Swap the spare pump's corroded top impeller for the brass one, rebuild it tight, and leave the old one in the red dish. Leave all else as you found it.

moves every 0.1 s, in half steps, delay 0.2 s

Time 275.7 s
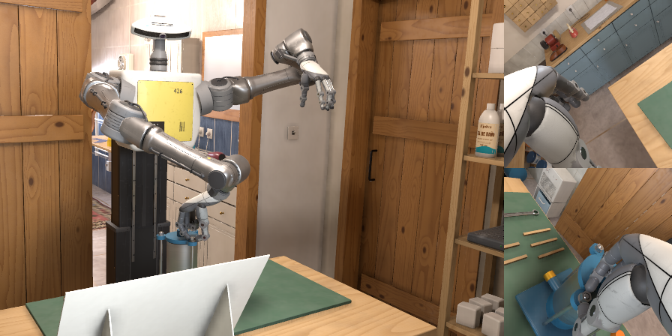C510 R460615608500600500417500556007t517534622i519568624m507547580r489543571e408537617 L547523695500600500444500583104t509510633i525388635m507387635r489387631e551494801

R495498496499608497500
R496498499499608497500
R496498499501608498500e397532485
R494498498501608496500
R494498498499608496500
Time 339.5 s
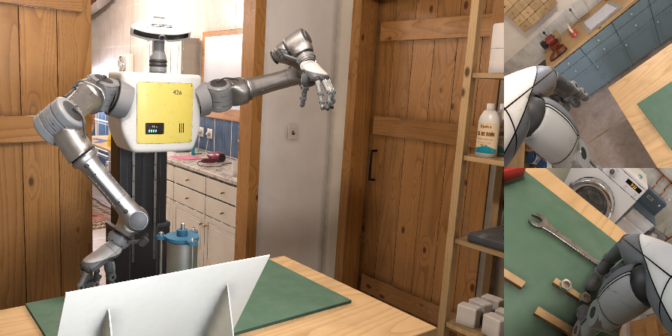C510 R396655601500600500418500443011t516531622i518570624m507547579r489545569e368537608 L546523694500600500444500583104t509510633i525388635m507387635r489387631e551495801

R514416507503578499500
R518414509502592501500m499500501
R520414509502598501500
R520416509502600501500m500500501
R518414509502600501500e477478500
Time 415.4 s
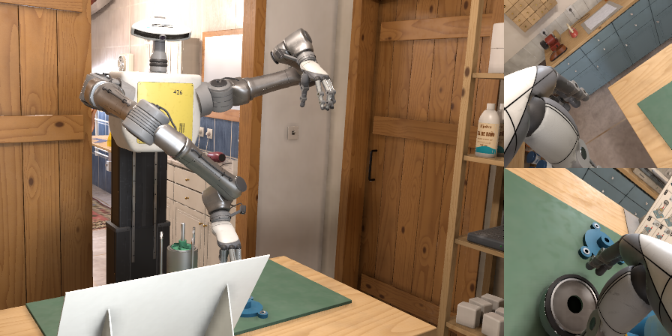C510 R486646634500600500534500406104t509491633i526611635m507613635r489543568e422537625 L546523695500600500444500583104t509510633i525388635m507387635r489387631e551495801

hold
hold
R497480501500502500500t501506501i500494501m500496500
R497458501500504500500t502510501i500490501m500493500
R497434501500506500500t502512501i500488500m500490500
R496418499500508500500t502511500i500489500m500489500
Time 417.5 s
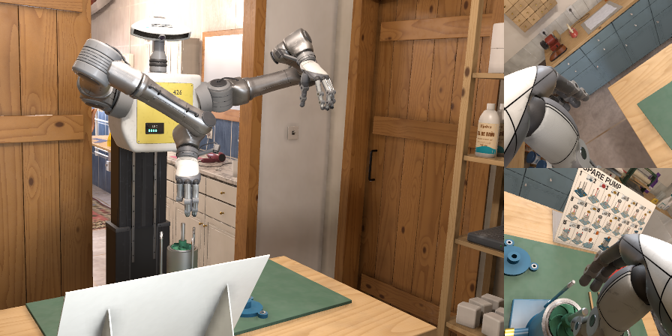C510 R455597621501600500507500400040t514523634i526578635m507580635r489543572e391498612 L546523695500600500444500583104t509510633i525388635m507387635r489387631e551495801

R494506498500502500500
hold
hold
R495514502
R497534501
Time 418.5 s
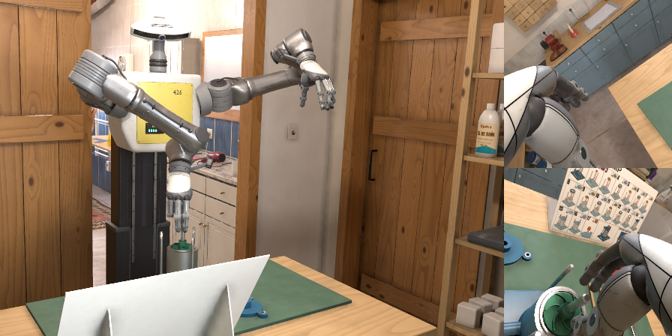C510 R451610620500600500505500400041t514522634i526579635m507579635r489543572e391507610 L547523695500600500444500583104t509510633i525388635m507387635r489387631e551495801

R495520502e506520500
R496512501e503514499
R496514501 Le505510491
hold
hold
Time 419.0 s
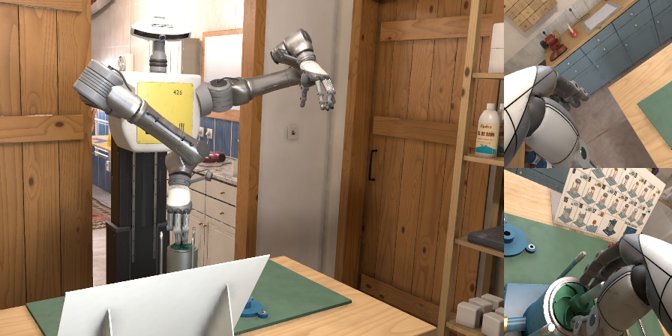C510 R451618620500600500505500400041t514522634i526579635m507579635r489543572e393512610 L546523695500600500444500583104t509510633i525388635m507387635r489387631e551495801

hold
hold
Rt501503500i500499500m500499500
Rt501506500i500495500m500495500
Rt501506500
Rt501505500i500495500m500495500
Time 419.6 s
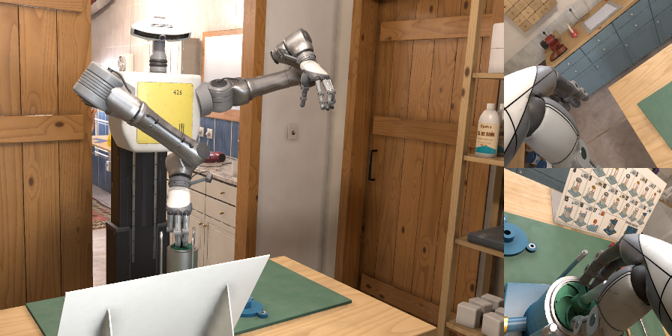C510 R451619620500600500505500400040t514523634i526579635m507579635r489543572e393513610 L546523695500600500444500583104t509510633i525388635m507387635r489387631e551495801

Rt501504500i500495500m500495500
Rt501504500i500495500
Rt501504500i500495500m500495500
Rt501504500i500495500m500495500
Rt501504500i500495500m500495500
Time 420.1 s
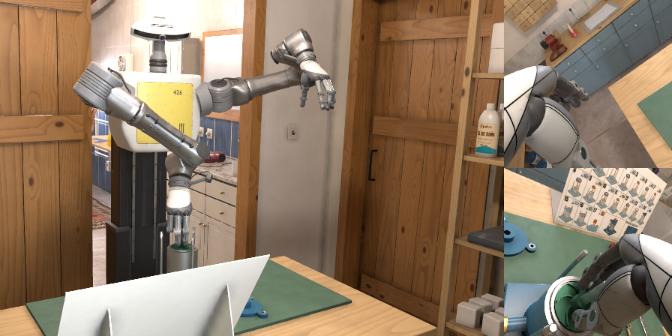C510 R451619620500600500505500400024t515530634i526571635m507571635r489543572e393513610 L547523695500600500444500583104t509510633i525388635m507387635r489387631e551495801

Rt501504500i500495500m500495500
Rt500499500i500499500m500495500
Rt500499500m500495500
Rm500498500
Rt501511498i499495499m500498499r500500499
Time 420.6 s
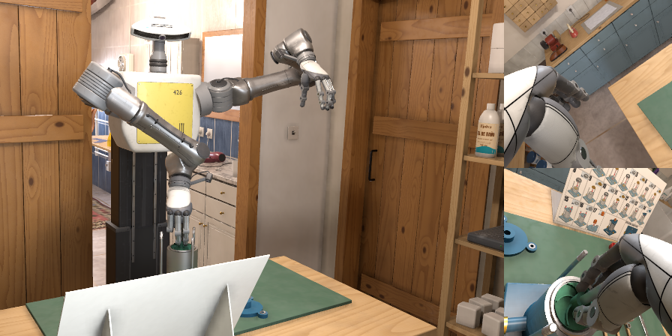C510 R451619620500600500505500400015t516533635i526566636m507564635r489543572e393513610 L546523695500600500444500583104t509510633i525388635m507387635r489387631e551495801

Rt502516496i499492498m500496498r500500497
Rt501513496i499494498m500497498
Rt501513496i499492497m500495497r500500497
Rt501515495i498491497m499494497r500500497
Rt501516495r500500497
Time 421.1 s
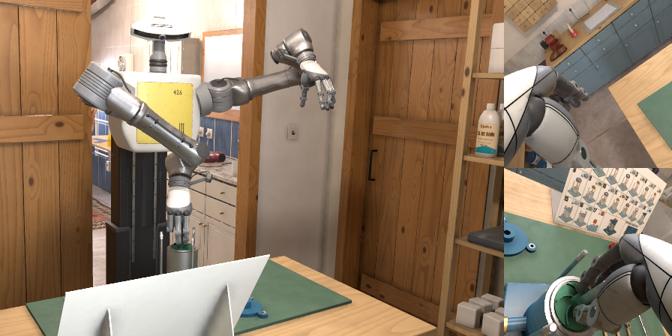C510 R451619620500600500505500400013t516535634i526565636m507563635r489543569e393513610 L546523695500600500444500583104t509510633i525388635m507387635r489387631e551495801

Rt501516495r500500497
Rt501516495i498490497r500501497
Rt501517495m500494497r500501497
Rt501517494r500501497
R496496499t501518494r500501497
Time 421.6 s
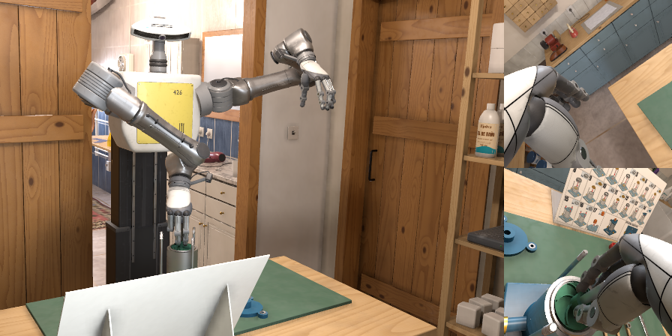C510 R451619620500600500505500400012t516535634i526565636m506562635r489544564e393513610 L546523695500600500444500583104t509510633i525388635m507387635r489387631e551495801

R496492499t501518494i498489496
R498486499t501519494m500494497r500501499
R498480499t502521493i498488496m500493497r500502499
R497474501t502522493
R497464501t502522492
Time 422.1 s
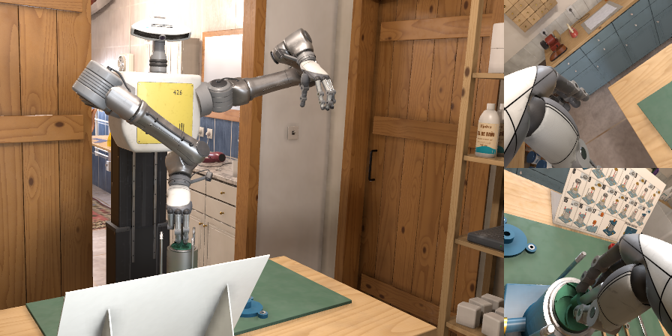C510 R451617619500600500505500400012t516535634i526565635m506562634r489546561e393512610 L547523695500600500444500583104t509510633i525388635m507387635r489387631e551495801

R497456501t502522493
R498448499t501521493
R496444499t501521493
R497440501t501522492
R496442499t501522493
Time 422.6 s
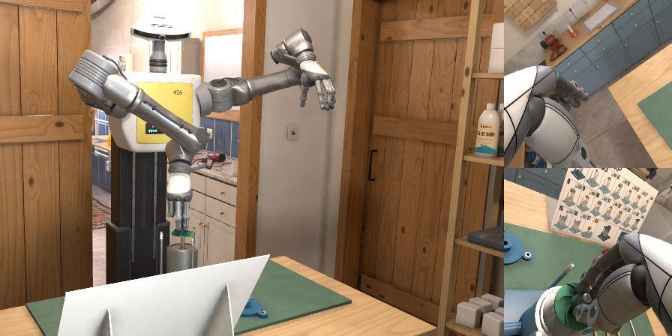C510 R451607620500600500505500400012t516535634i526565636m506562635r489547560e391506610 L546523695500600500444500583104t509510633i525388635m507387635r489387631e551495801

R493448489t501521492
R485456476t501521492
R472472448t501521492i498487495
R460490420t501521492e438486495
R453500405t501521493
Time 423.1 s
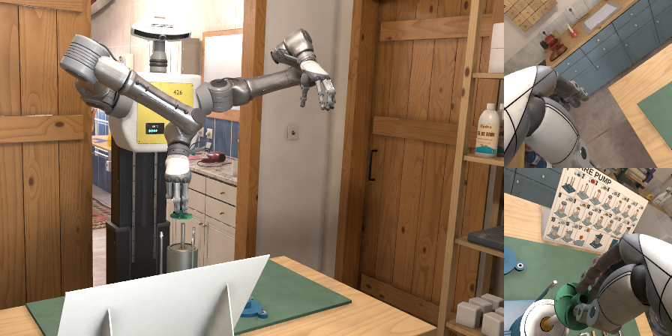C510 R450594616500600500505500400012t516536634i526565636m507562635r489547560e384496611 L547523695500600500444500583104t509510633i525388635m507387635r489387631e551495801

R451500400t501521493
R451504400t501521493
R452510402t501521493
R453524405t501521493
R456536408t501521493
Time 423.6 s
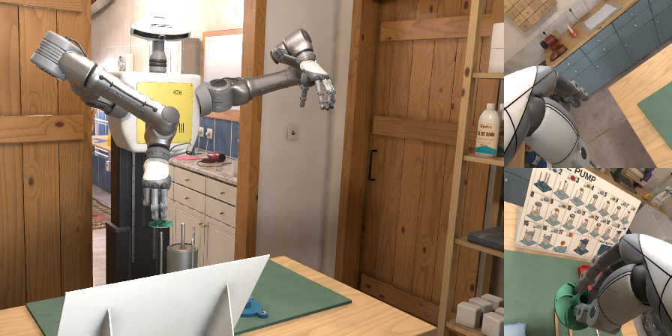C510 R438595591500600501505501400011t516536634i527564635m507562635r489547560e367495610 L546523694500600500444500583104t509510633i525388635m507387635r489387631e551495801

R459550413t501520493
R461560418498500499500t501520493
R463568423t501520493
R466574429t501520493e512552491
R465576430t501520493
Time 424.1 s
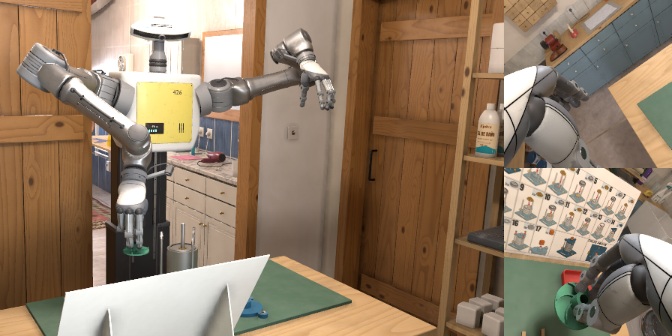C510 R428608567499600501505501400011t516536634i527564635m506563635r489547560e358503608 L546523694500600500444500583104t509510633i525388635m507387635r489387631e551495801

R467574431t501520493
R467574431t501520493
R466572433t501520493
R472566441t501520493
R478554450t501520493
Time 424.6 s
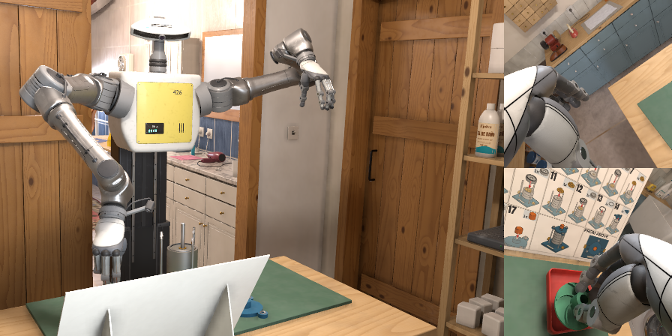C510 R419627548499600501505501400011t516536634i527564635m506563635r489547560e360517607 L546523694500600500444500583104t509510633i525388635m507387635r489387631e551495801

R485538465t501520493
R490524480t501520493
R496510494t501520493
R499502502t501520493
Rt501520493
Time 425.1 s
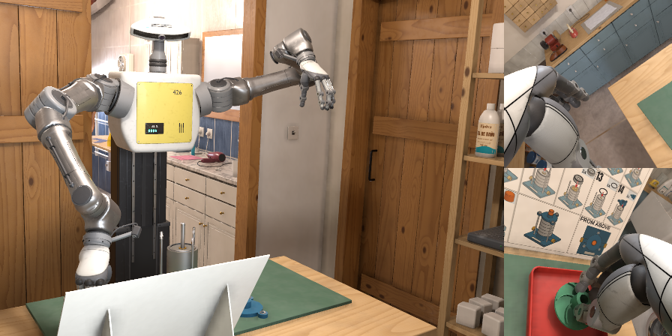C510 R414639537500600501505501400011t516536634i527564635m506563635r489547560e363530607 L546523694500600500444500583104t509510633i525388635m507387635r489387631e551495801

Rt501520493
Rt501520493
Rt501520493
Rt501520493
R502498505t501520493
Rt501520493
Rt501520493i496487495
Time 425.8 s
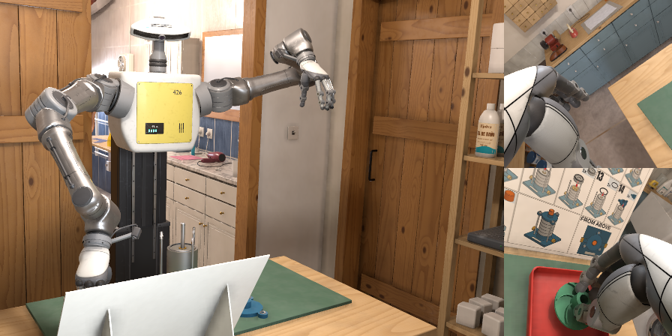C510 R414639537500600500505500400011t516536634i527564635m506563635r489547560e364531607 L546523694500600500444500583104t509510633i525388635m507387635r489387631e551495801

Rt501520493
Rt501520493
R495506502t501520493
R492522504t501520493
R492534504t501520493
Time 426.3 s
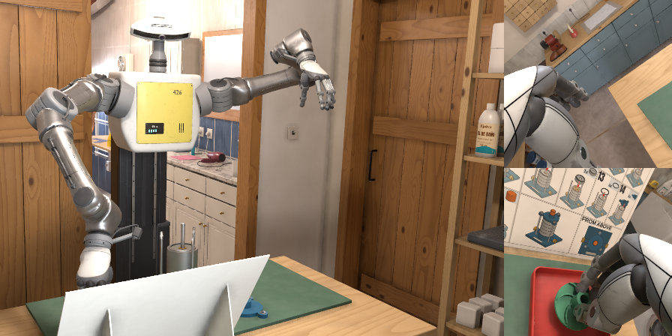C510 R415639537500600500505500400011t516536634i526565635m506563635r489547560e364531607 L546523694500600500444500583104t509510633i525388635m507387635r489387631e551495801

R495538502t501520493
R497532503t501520493
R499524504t501520493
R499514502t500520493
R499510504t500520493
